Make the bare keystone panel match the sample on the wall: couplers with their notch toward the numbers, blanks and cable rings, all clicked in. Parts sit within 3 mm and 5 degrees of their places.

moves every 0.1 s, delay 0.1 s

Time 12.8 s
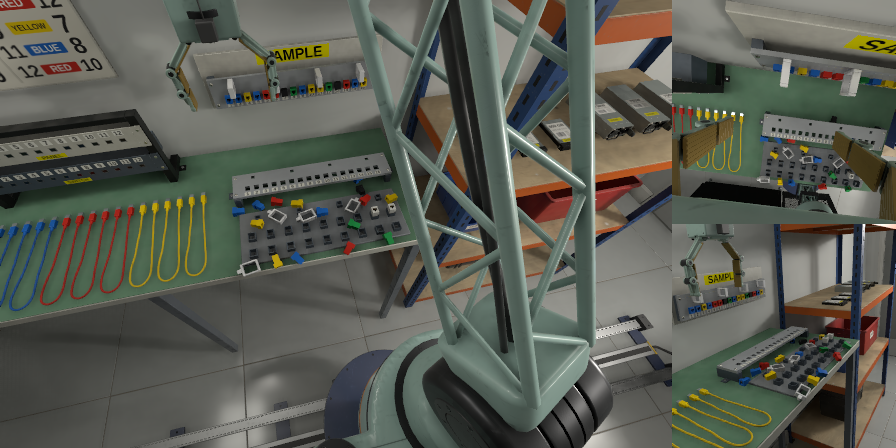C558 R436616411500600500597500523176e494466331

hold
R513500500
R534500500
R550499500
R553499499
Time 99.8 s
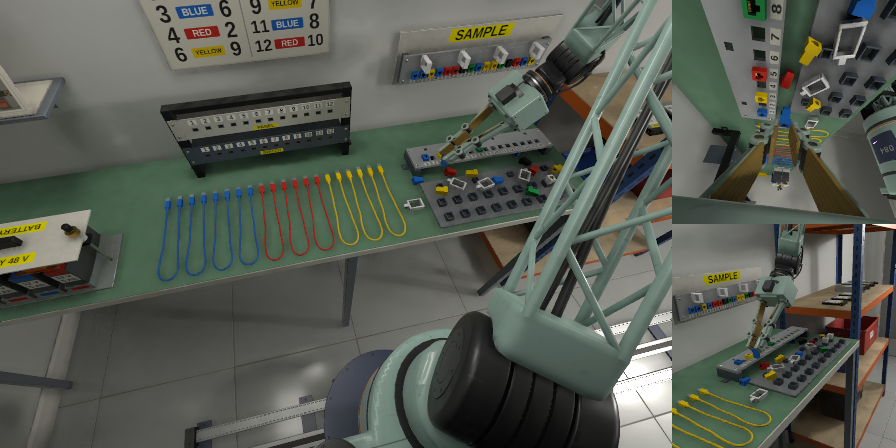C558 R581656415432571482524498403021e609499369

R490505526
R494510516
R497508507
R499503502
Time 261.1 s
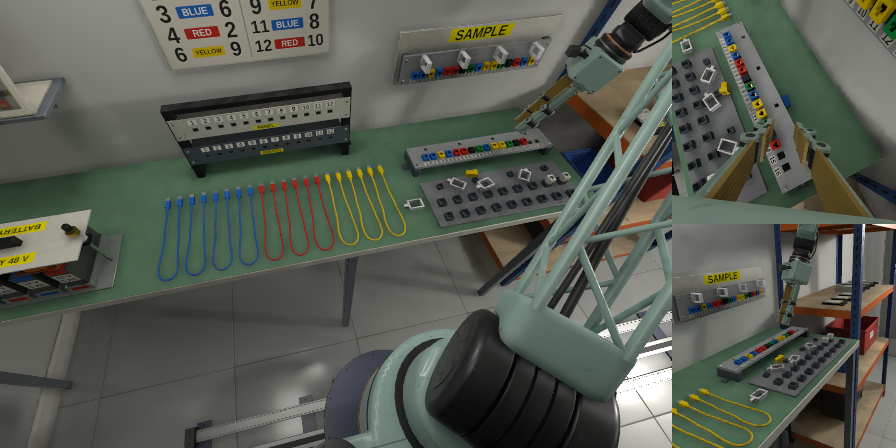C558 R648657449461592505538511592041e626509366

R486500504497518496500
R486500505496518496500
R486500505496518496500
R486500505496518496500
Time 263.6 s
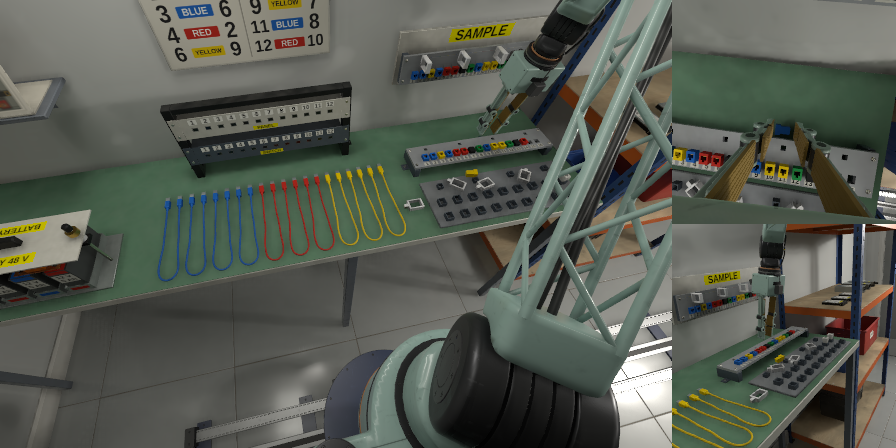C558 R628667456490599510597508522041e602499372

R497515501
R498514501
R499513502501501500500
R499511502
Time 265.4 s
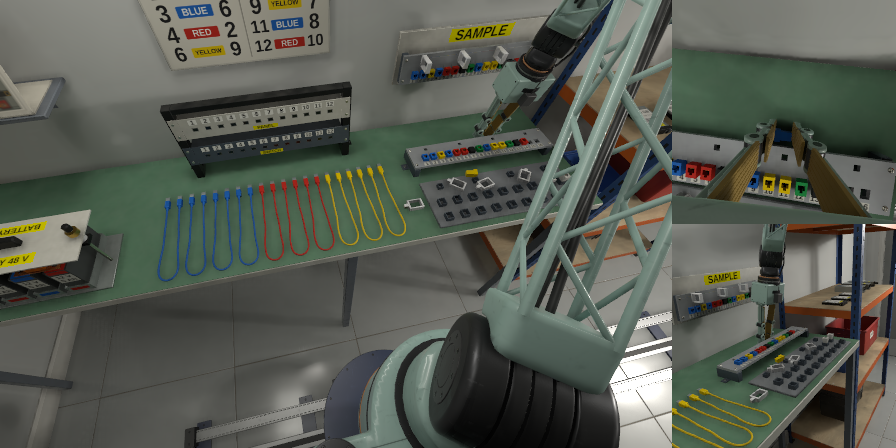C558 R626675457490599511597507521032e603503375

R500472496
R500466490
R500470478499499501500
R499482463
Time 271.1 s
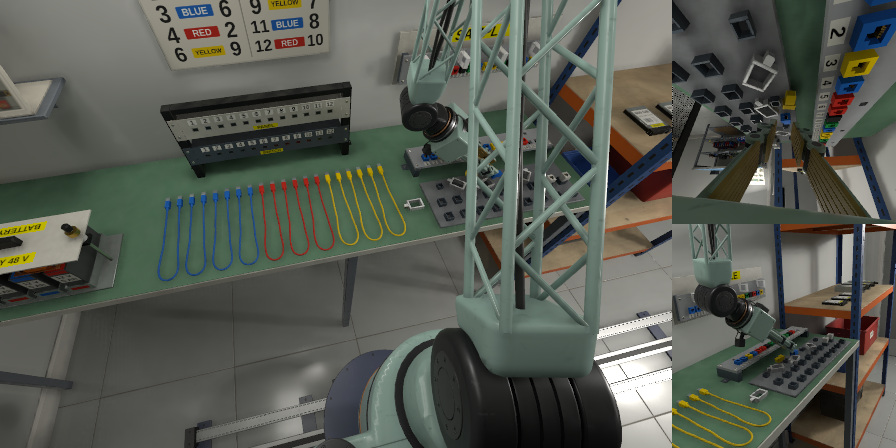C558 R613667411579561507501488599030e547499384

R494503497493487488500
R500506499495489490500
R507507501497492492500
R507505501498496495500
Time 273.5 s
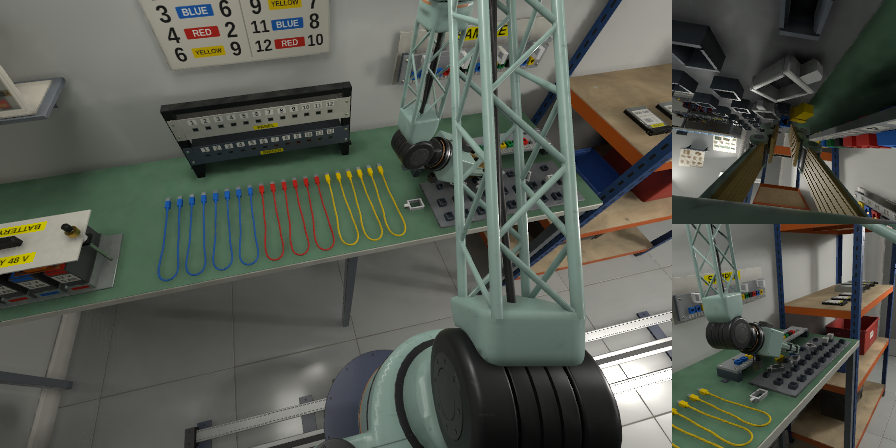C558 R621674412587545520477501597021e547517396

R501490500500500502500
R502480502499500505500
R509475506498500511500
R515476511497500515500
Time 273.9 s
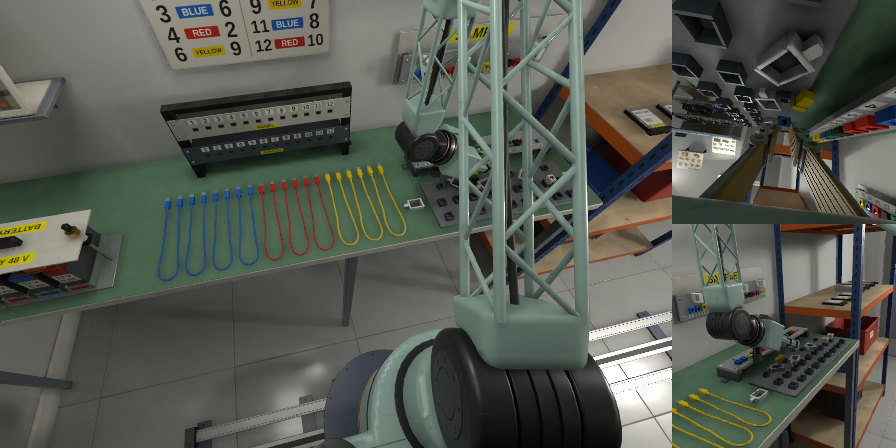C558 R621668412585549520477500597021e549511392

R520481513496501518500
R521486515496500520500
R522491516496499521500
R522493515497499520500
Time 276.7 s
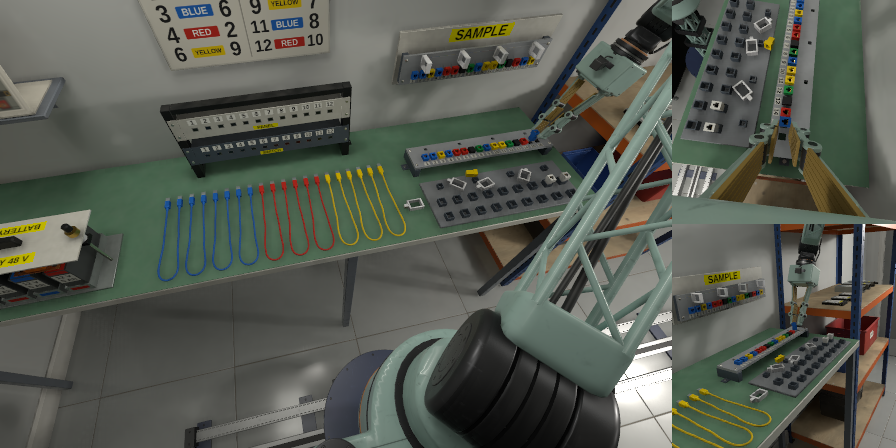C558 R665661445462592491477500597021e636524371

hold
hold
hold
R500501500
hold
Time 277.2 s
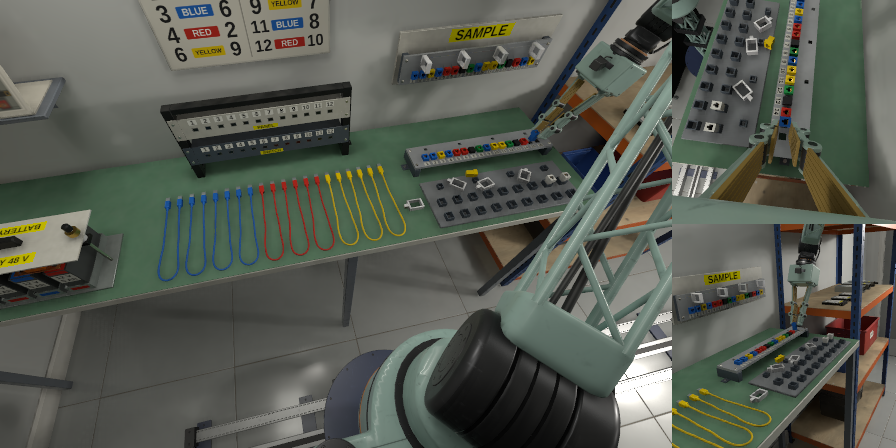C558 R665661445462592491477500597021e635523370

hold
hold
R500502500
R501504500500501500500
R501506500
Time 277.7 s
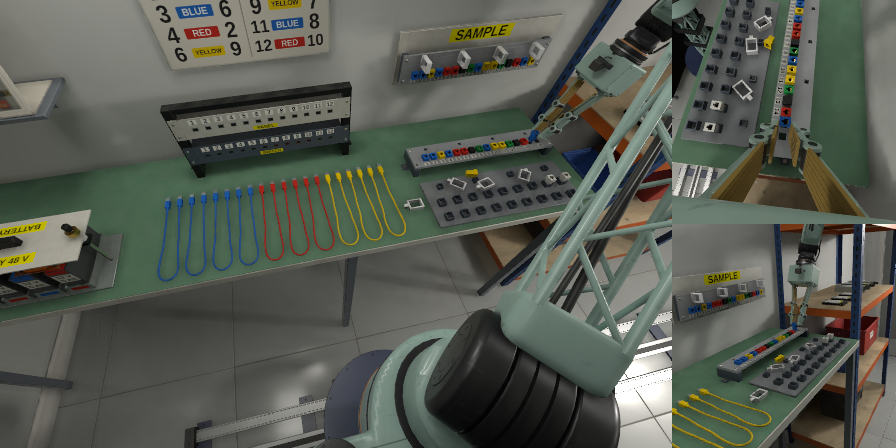C558 R665662445463592491477500597021e636524371

R500506500
R500508500
R500510500
R500508500
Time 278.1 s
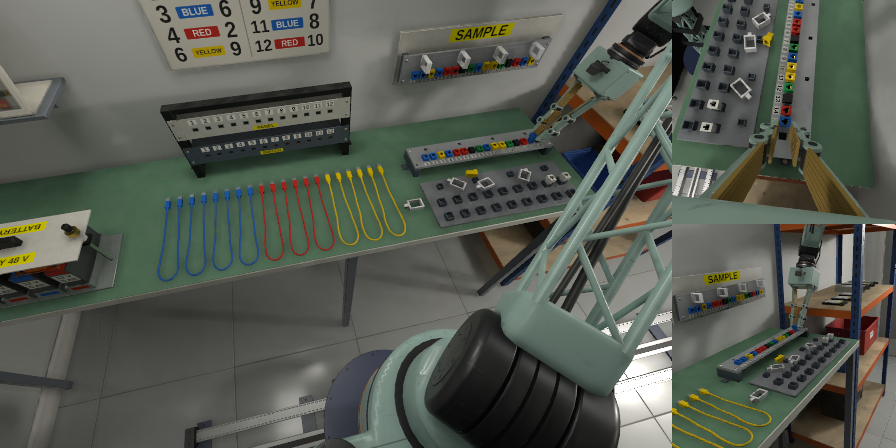C558 R665664445462592491478500598021e636525371

hold
R500499500501500499500
hold
hold
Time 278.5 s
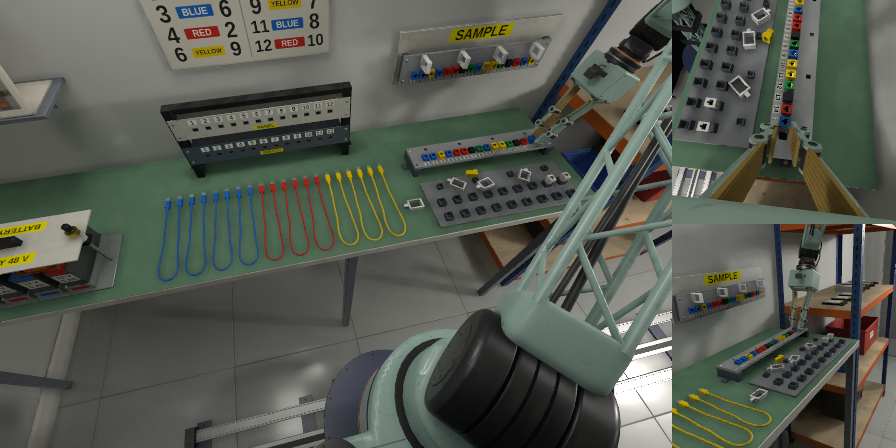C558 R665667445463592492478500598021e636526371

hold
R500500500
R500500500500500500510
hold
hold
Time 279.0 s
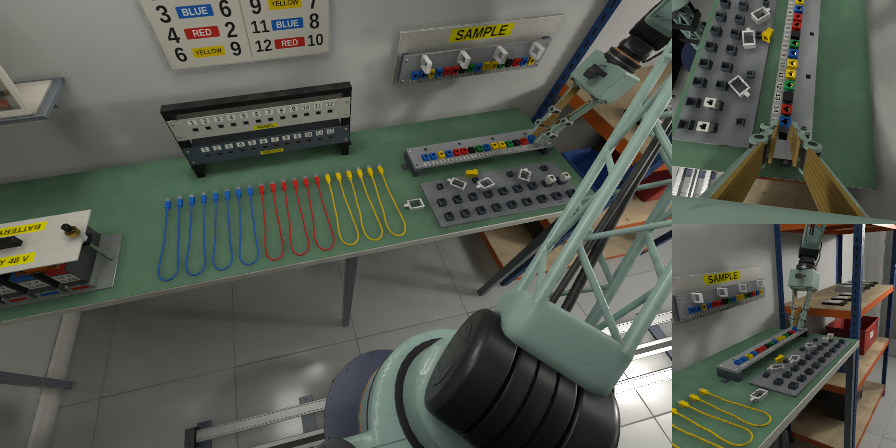C558 R665666445463593492478500598021e636525371

hold
hold
hold
R501495500
R502485500
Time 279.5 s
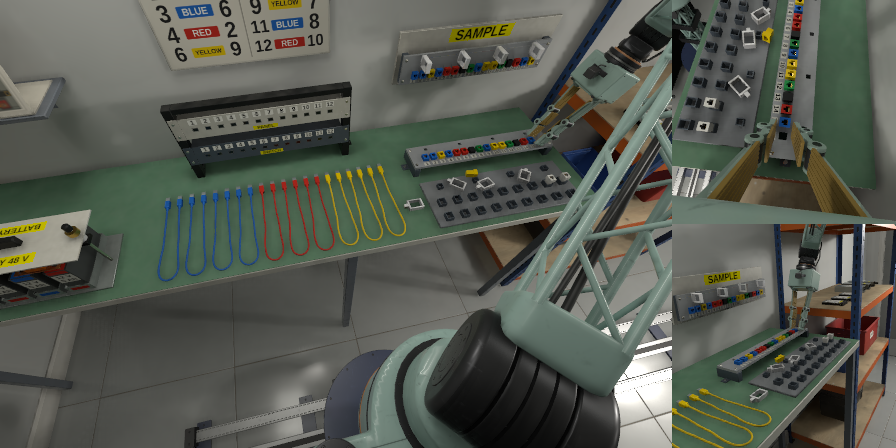C558 R665666445463593492478500598031e636525371

R497477495500502501500
R485476487499503501500
R471481479499504501500
R461488475500506501500
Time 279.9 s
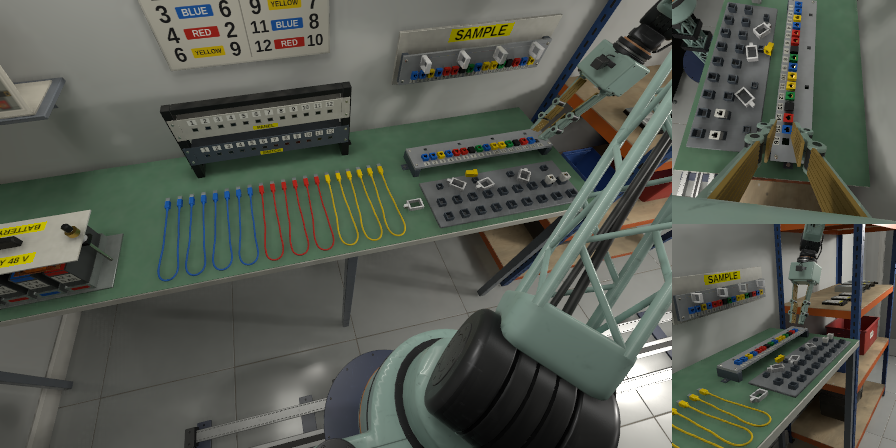C558 R661657441462592493481500598031e634518368

R457494472499507502500
R455497471499507502500
R455498472499507502500
R455497471499507503500
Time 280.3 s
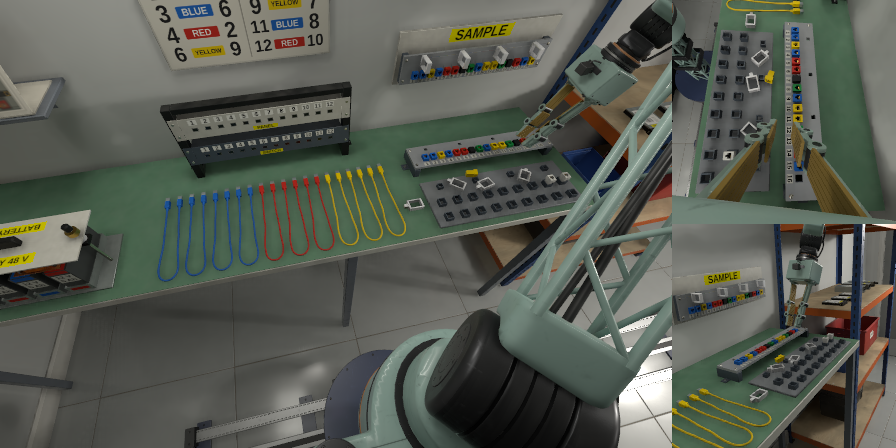C558 R643655429461592498492499600031e625501360

R455499472498507503500
R455501473498506503500
R458506477498505502500
R464513482499504502500
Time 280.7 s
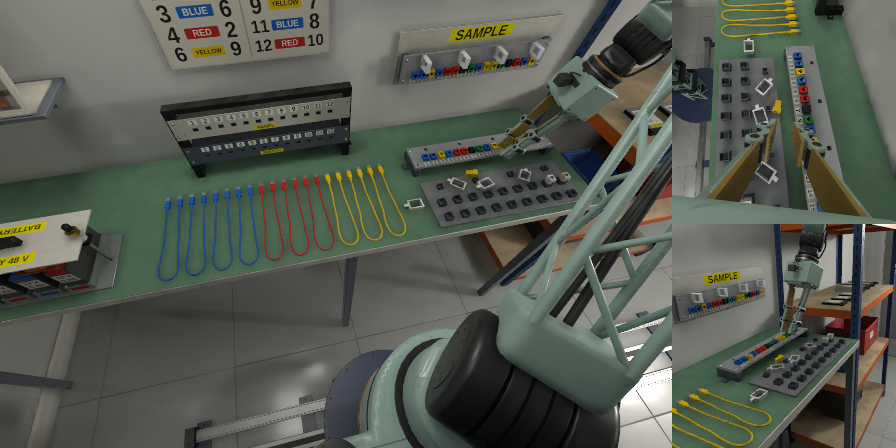C558 R624655417458591502502499600031e617488354

R472518489499503502500
R481520495
R490516499
R496508500499500501500
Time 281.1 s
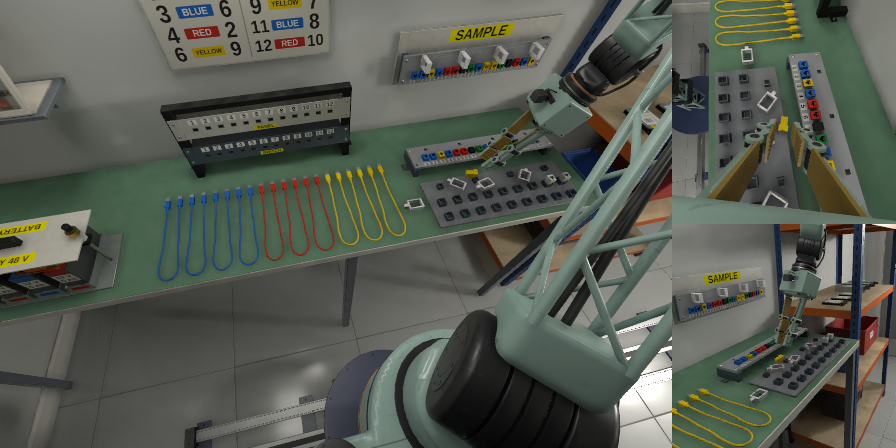C558 R613663412458590503506500600031e613487354

hold
hold
hold
R498505500
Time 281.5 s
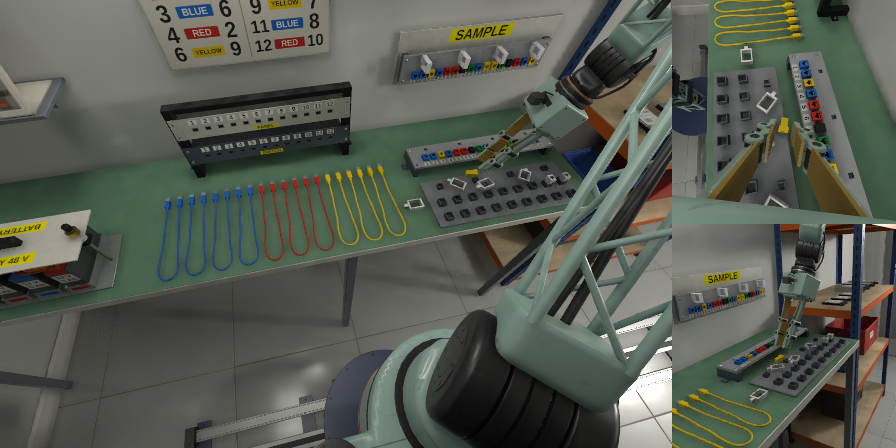C558 R612664412457590502507501600031e614489356

R495510501
R494514501
R493514501
R494511501501501500500
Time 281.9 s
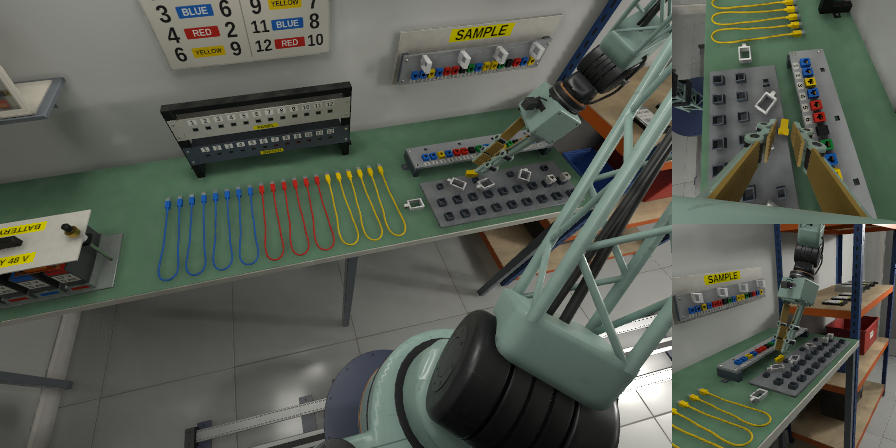C558 R611668413457590502506501600031e614491358

R496508501
R498505499
R498504500
hold
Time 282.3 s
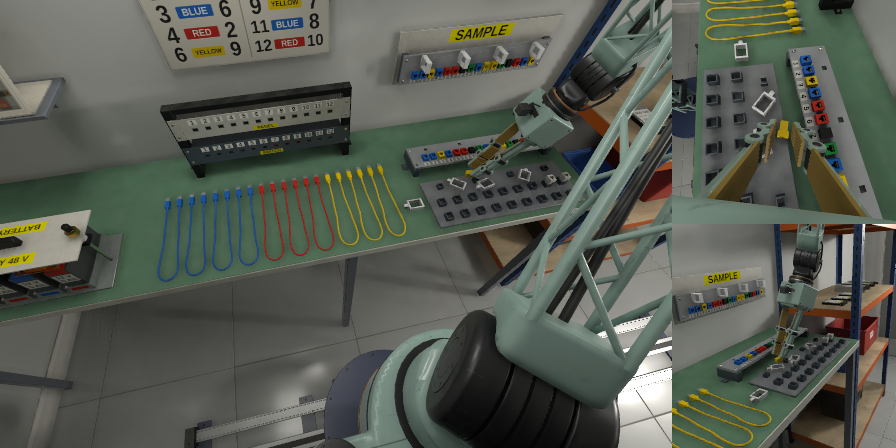C558 R609671413457590503507500600031e614493360

hold
R500500500500500500486
hold
hold
hold
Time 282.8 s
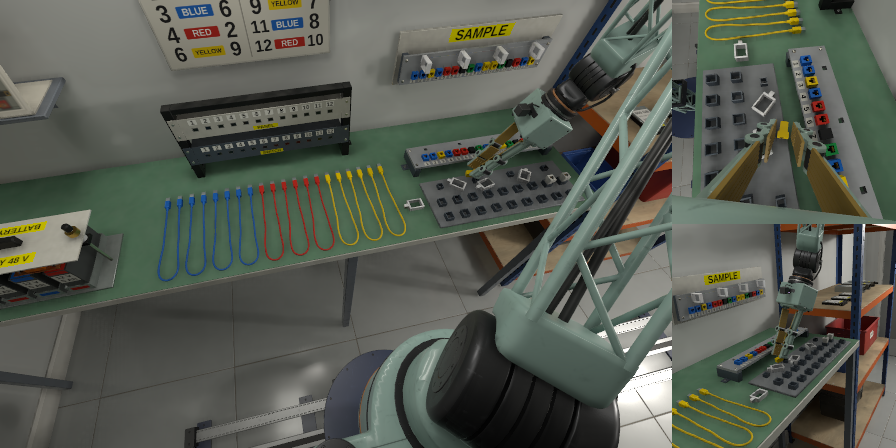C558 R609672413457590503507500600028e614493360

hold
hold
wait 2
R500491500500499497500
R501482499500499493500
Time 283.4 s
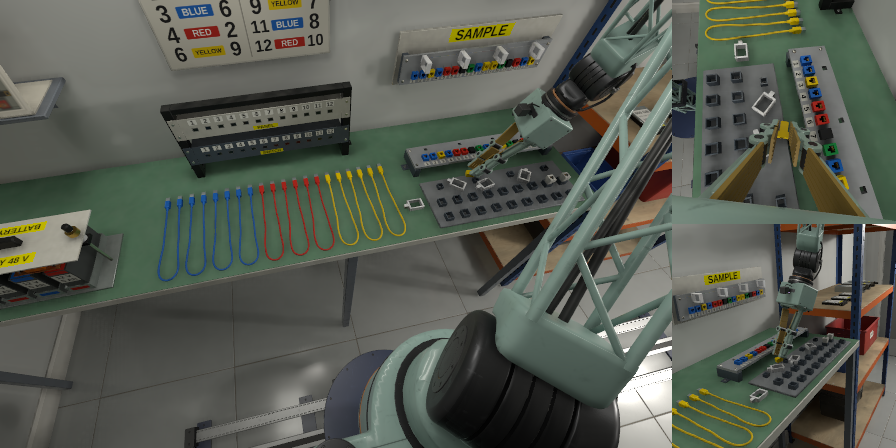C558 R609672413457590503507500600021e614493360

R503478497499499487500
R506483496498499483500
R507487495498499480500
R509490494498499479500
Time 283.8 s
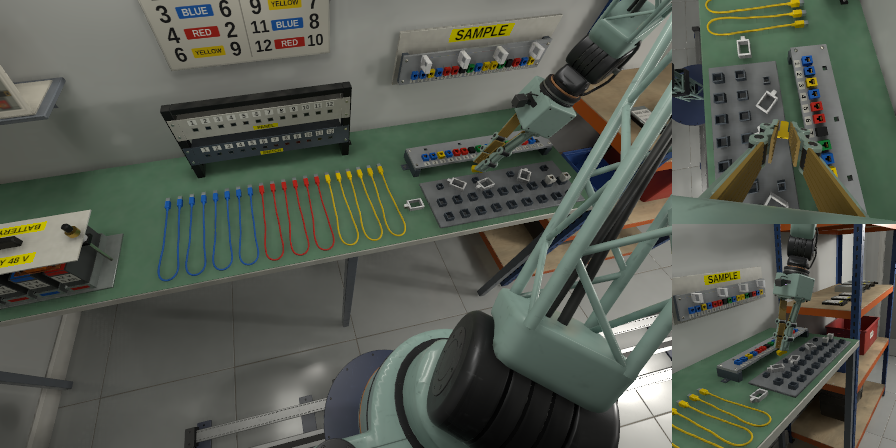C558 R610664412471596503506499600021e604483355

R509493493497499480500
R508496494497499482500
R508497495497499483500
R507497495497499484500
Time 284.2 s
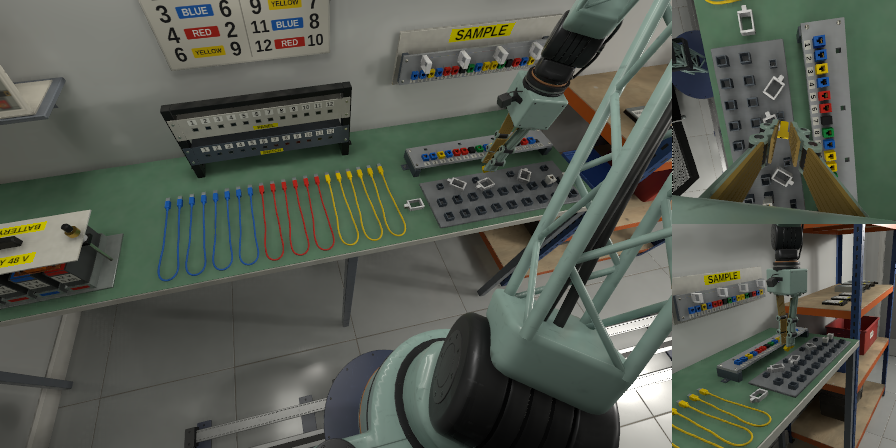C558 R614661409498600501505500600021e591475352

R507498495498499484500
R507498495499499485500
R508499495499499485500
R508499495500499486500
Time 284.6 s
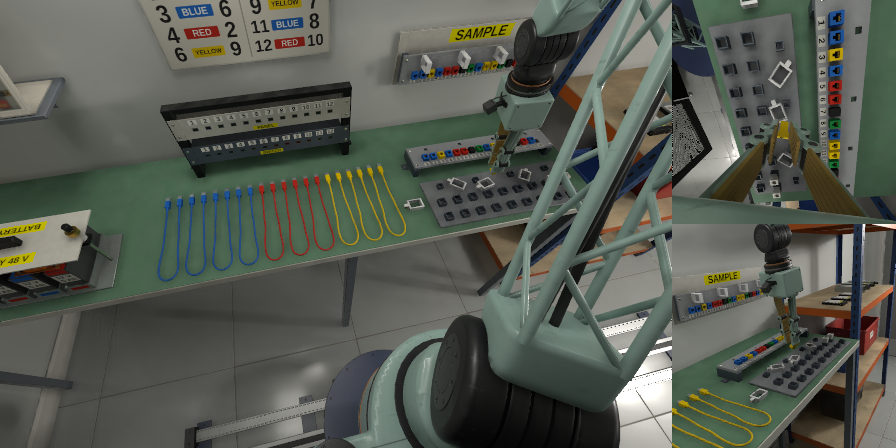C558 R617660406519598499504500600021e583474353

R507499496501498486500
R507499495501498487500
R508500495501498486500
R509500494501498485500
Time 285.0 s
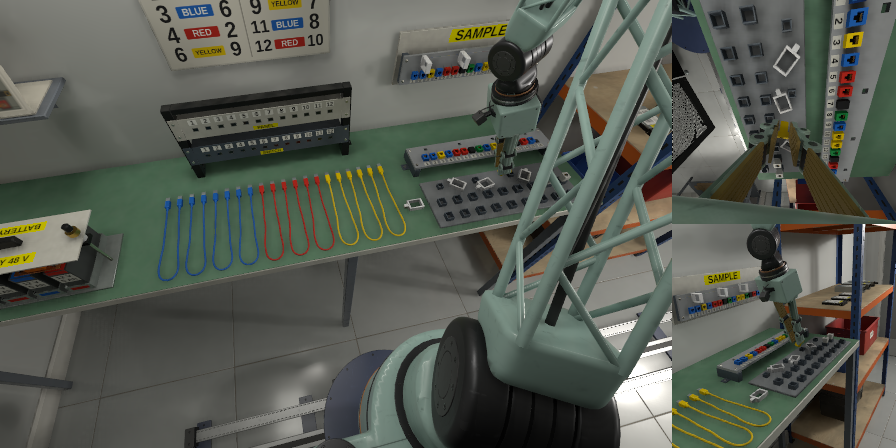C558 R620660404536593501501499600021e577474356

R509500495502497484500
R510501493502496482500
R511503492502495480500
R512504492502494479500
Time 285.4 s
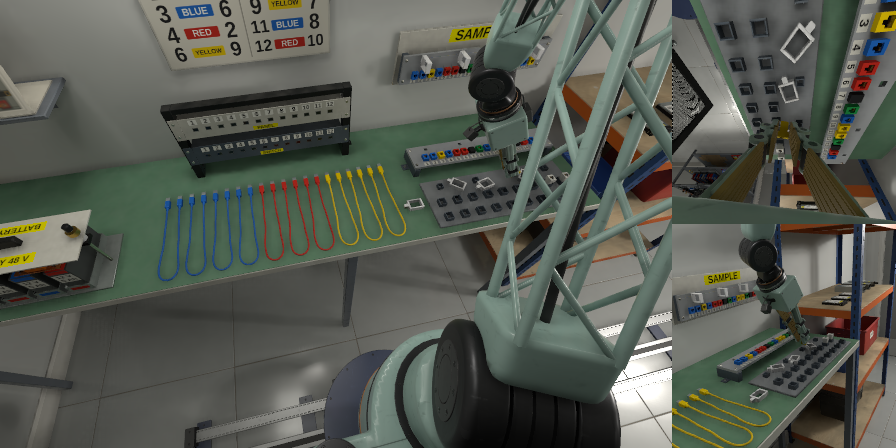C558 R624660401555583505496496600021e570477361

R512506493501494479500
R512509493500494480500
R510513493500494481500
R507518495500494483500
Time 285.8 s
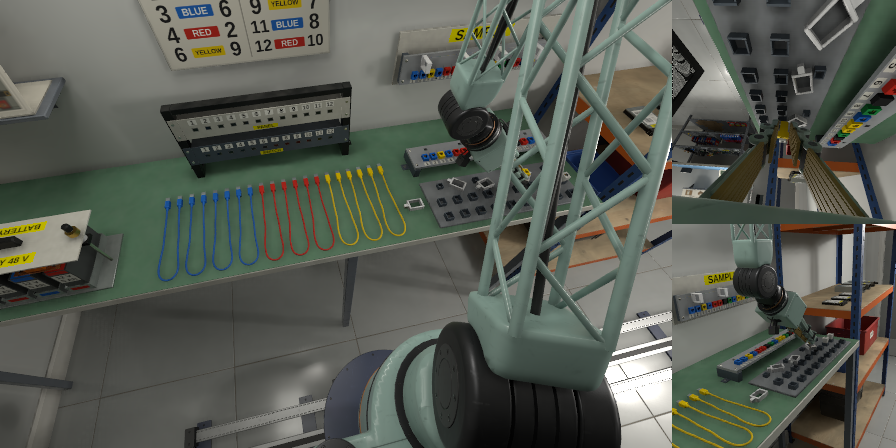C558 R629662398575565513486496599021e565490375

R503519498499494486500
R501512499
R501504500500499497500
hold
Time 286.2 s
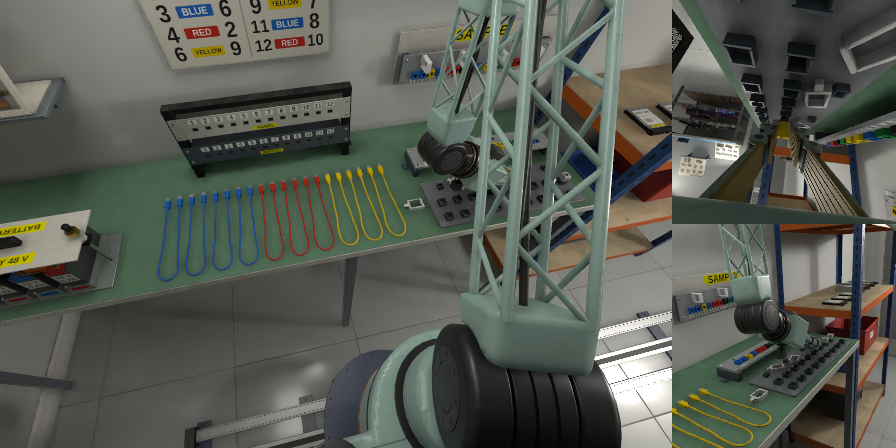C558 R631669396584550519478500597021e561508389

R500500500
R500501499
R500503500
R500506500499500500500
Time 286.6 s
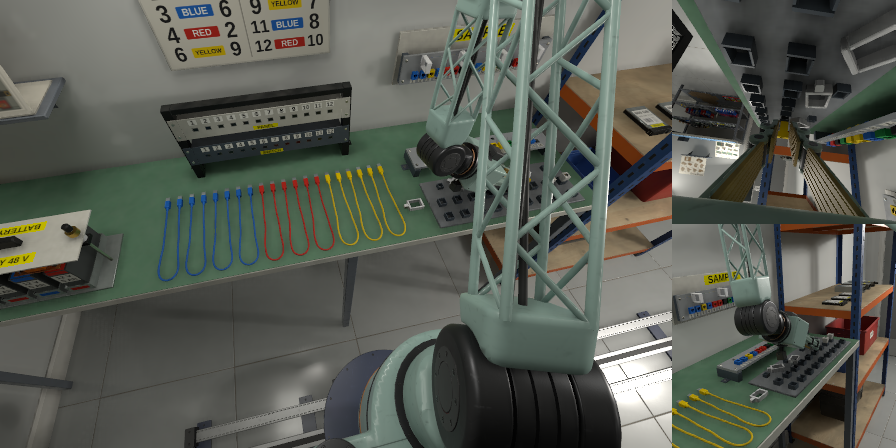C558 R631669397584550520478500597021e561509390

R500506500
R500506500
R500507500
R500507500
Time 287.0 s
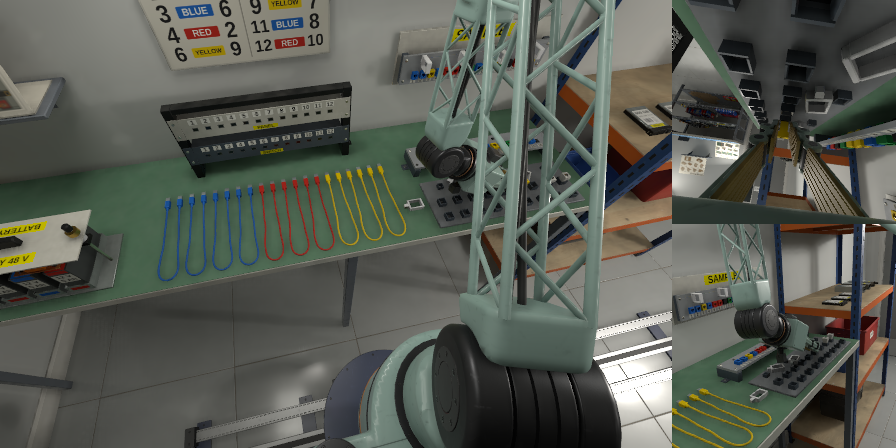C558 R631671397584550519478501597021e561511392

R500507500
R500506500
hold
hold
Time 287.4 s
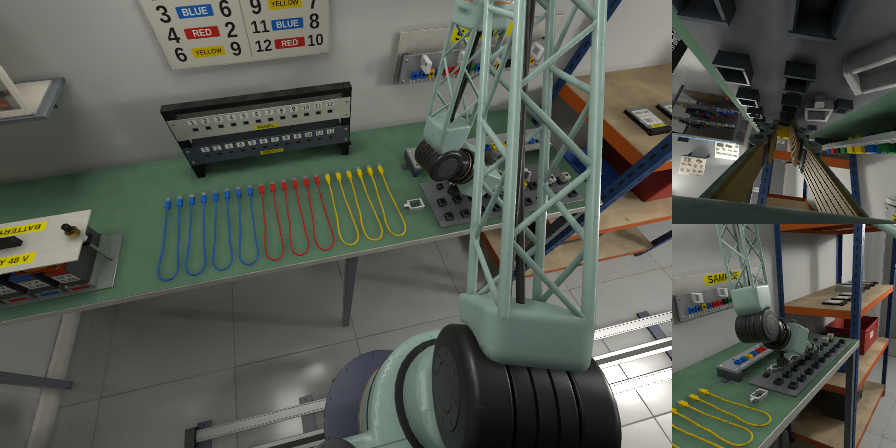C558 R631674397584550519478501597021e561514393

hold
hold
R500500500500500500510
R499500500500500500509
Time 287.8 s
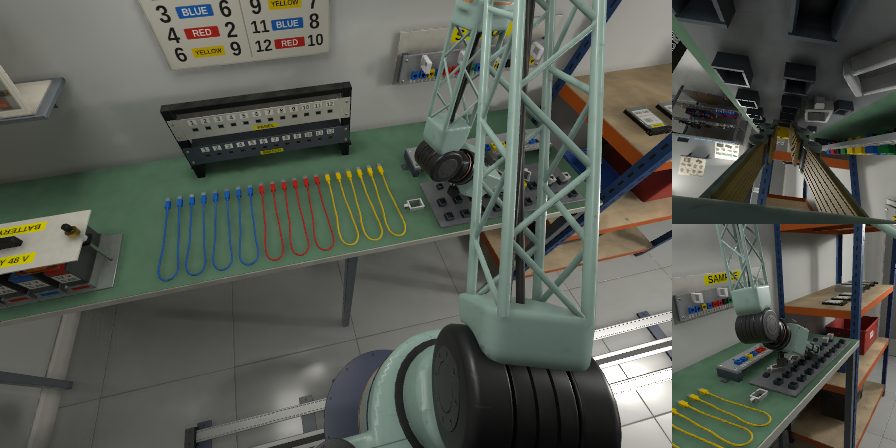C558 R631674397584550519478501597021e562514394

hold
R500500500
R499498499
R492492498500500501500
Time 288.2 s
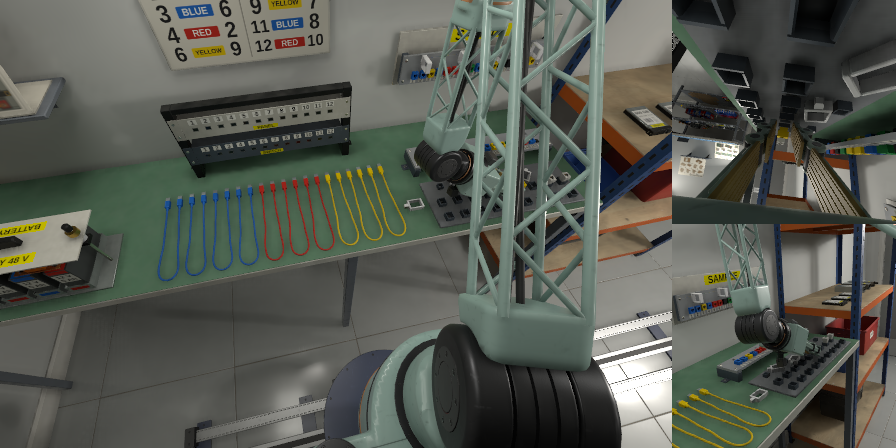C558 R631674397584550519478501597030e561514394

R484484497500500502500
R478476495499500505500
R476472495498500509500
R477470495497501511500
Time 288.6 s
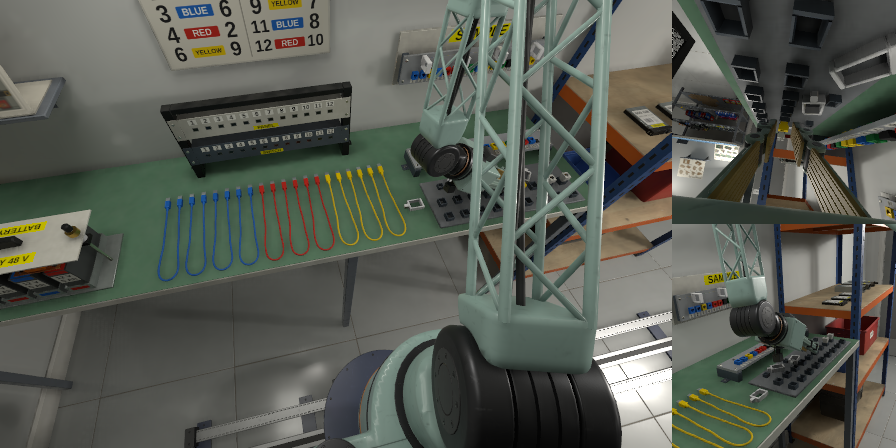C558 R625668395582553519477500597030e556505388

R479470495497501512500
R484471497497501513500
R493470498497500514500
R500469500497500514500
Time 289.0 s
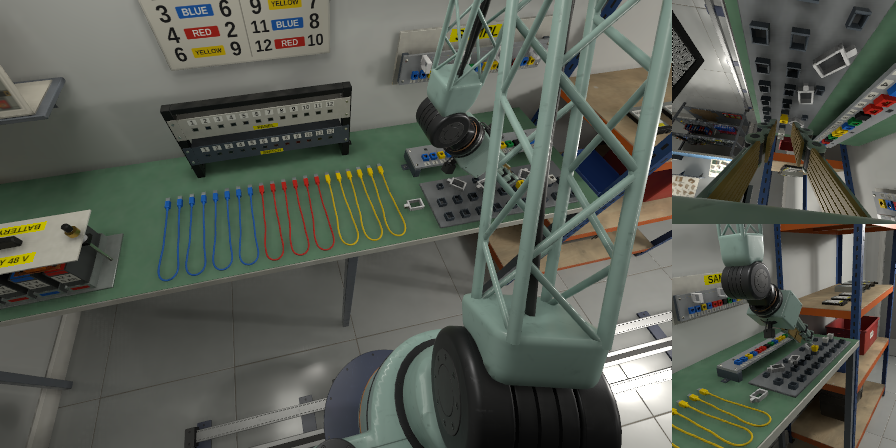C558 R616655393573566517478500597030e554482368

R507470501497500514500
R514473503497500514500
R521478505497500514500
R523486506498500514500
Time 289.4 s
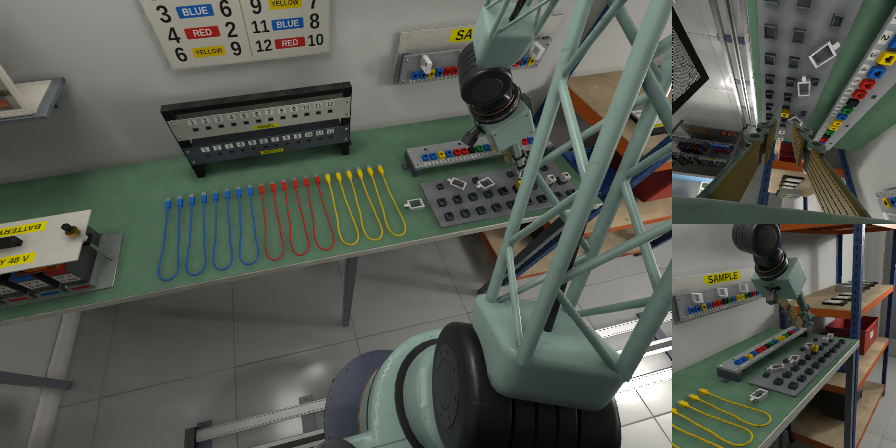C558 R619643393559580513477501597030e563464345

R524494506498500513500
R523511505498500512500
R519527505498500513500
R516536504498500512500
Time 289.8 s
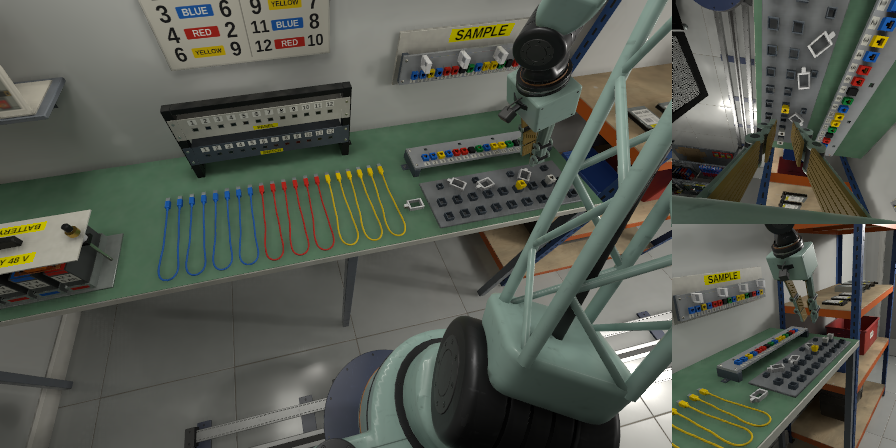C558 R628641396542590509478500598030e576460337

R513536503498500511500
R508531502499499508500
R506526502500499505500
R504517500
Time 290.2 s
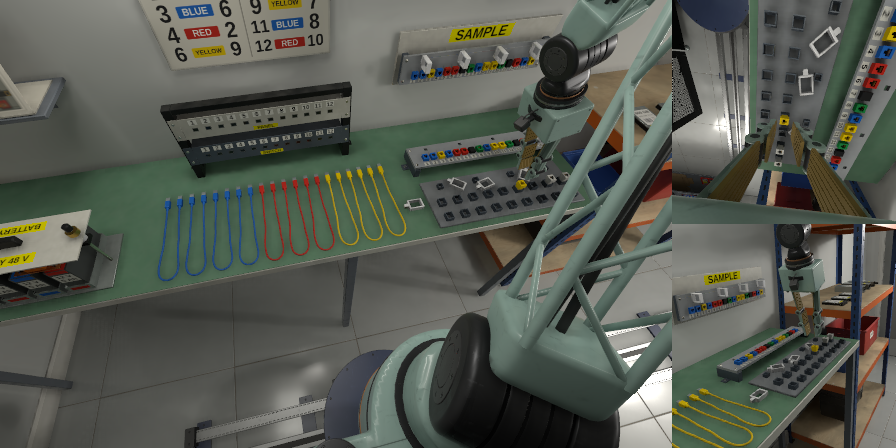C558 R634656397527596505478501598030e589469345

R502507500
hold
hold
hold
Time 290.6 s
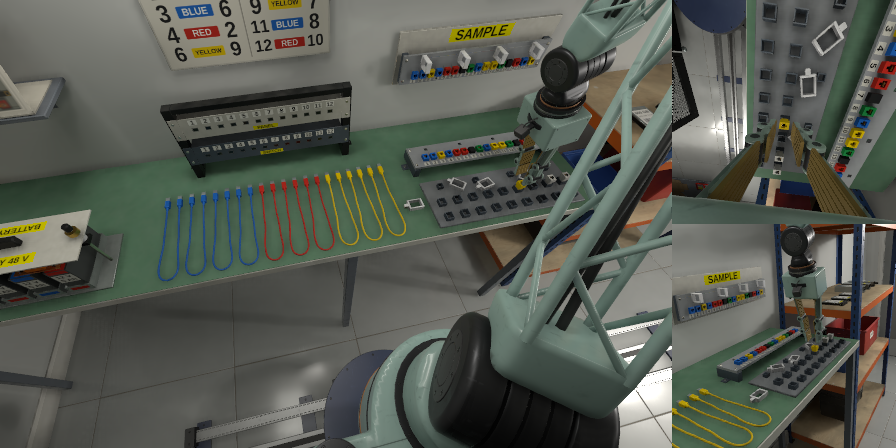C558 R635661397525597506478500597030e593472348

hold
hold
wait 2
R501504501
R502509501
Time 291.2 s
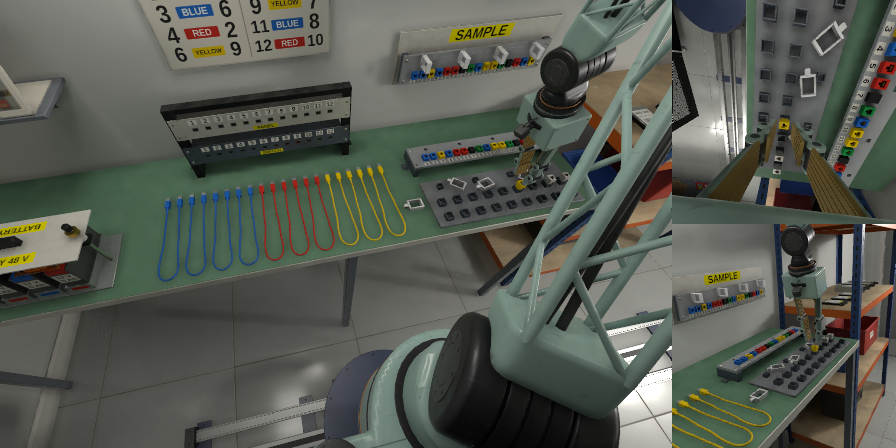C558 R635661397525597506478500597030e593472348

R504513501
R504513501
R504512501
R503510501
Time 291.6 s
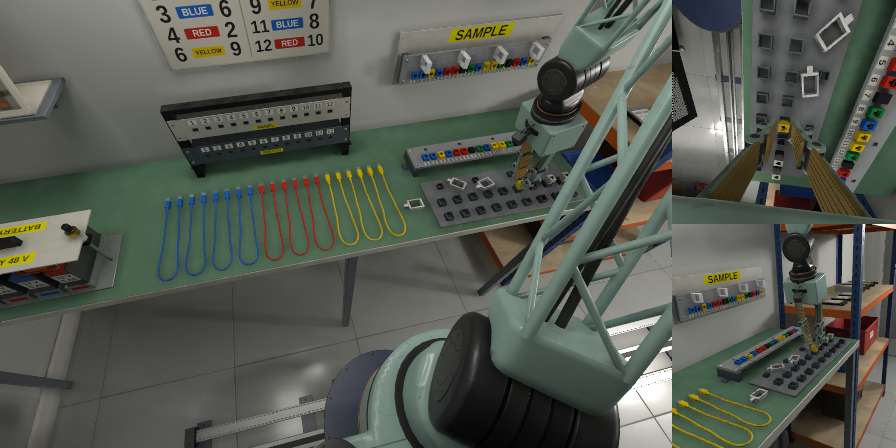C558 R636666398525597506477500597030e595475351

R502506500500500500500
R501502500
hold
hold
R500500500500500500483
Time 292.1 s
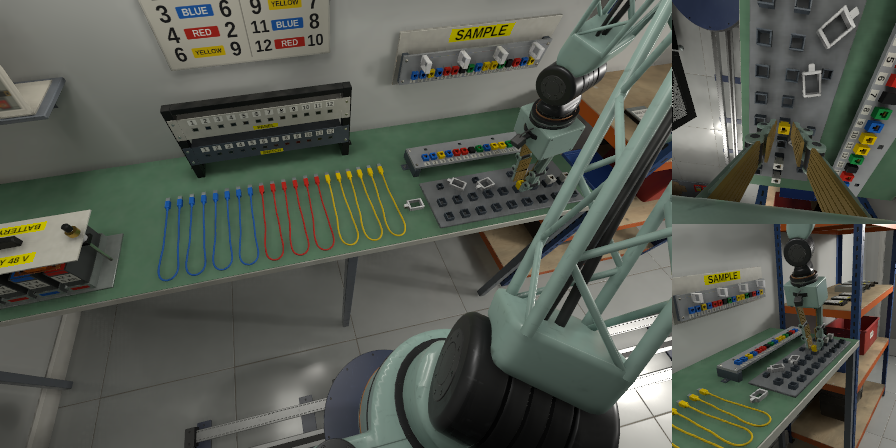C558 R637669398525597506478500597030e596478353

hold
hold
hold
hold
hold
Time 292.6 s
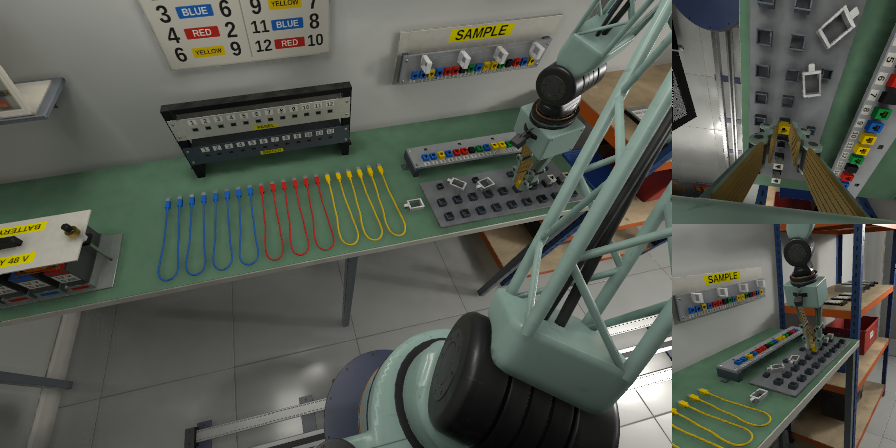C558 R637669398525597506478500597021e597478353

hold
hold
R500490500500502500500
R501480501500505500500
R502476503500510500500
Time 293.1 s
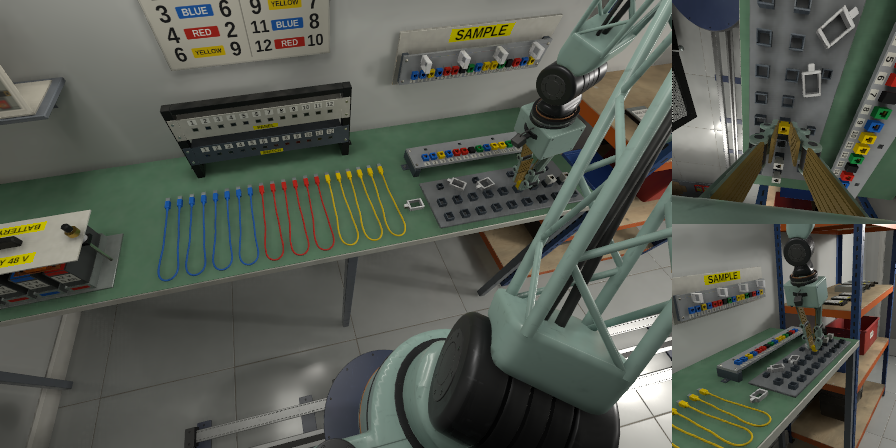C558 R637667398525597506479500598021e596477352

R504481506500516500500
R505485508499519500500
R507488510499519500500
R508492512500518500500
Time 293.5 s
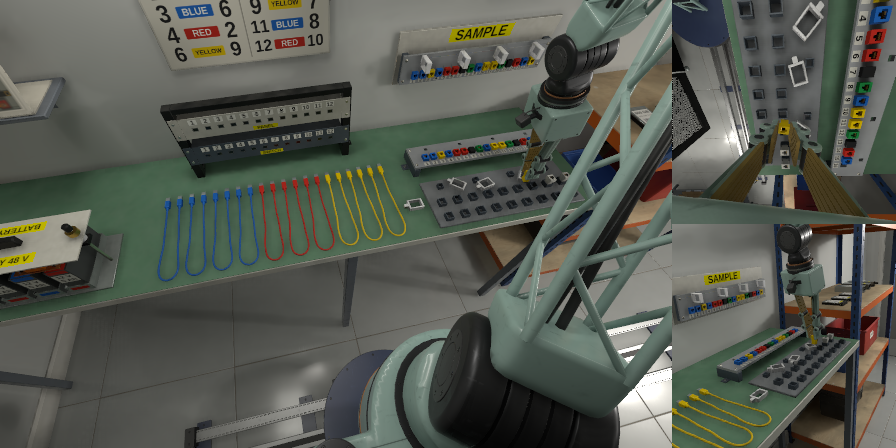C558 R639658400525597500500500600021e593473349

R508494512500519500500
R508495512500519499500
R508496511500518499500
R507497511500518499500
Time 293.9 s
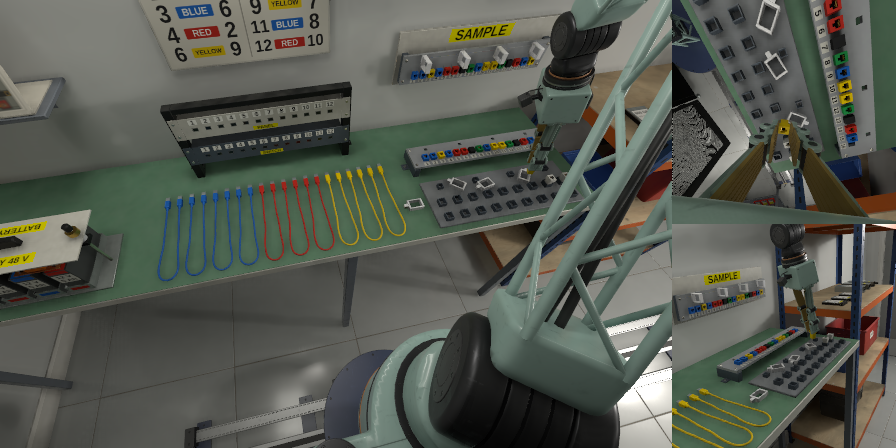C558 R642655405524597492528501596021e594476352

R507497510501519499500
R507498510500519500500
R507499510500518500500
R507500510500518500500
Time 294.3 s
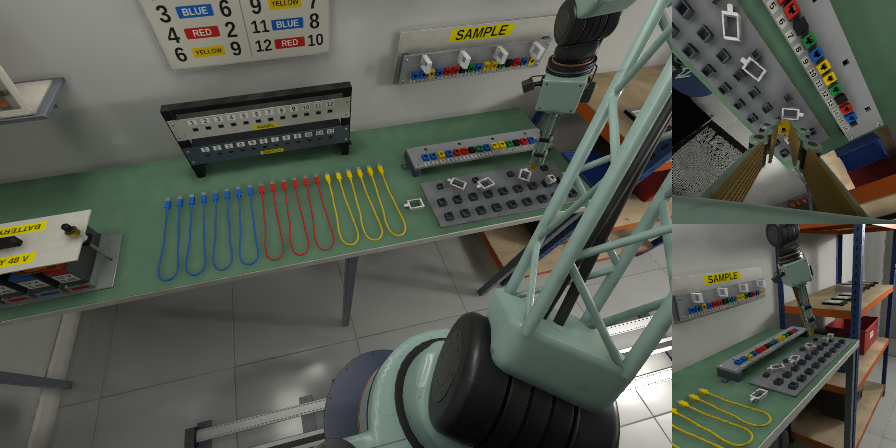C558 R645654410521597486554500584021e596479355

R507499509500519499500
R507499509500519499500
R507499510500518500500
R506499510501518500500
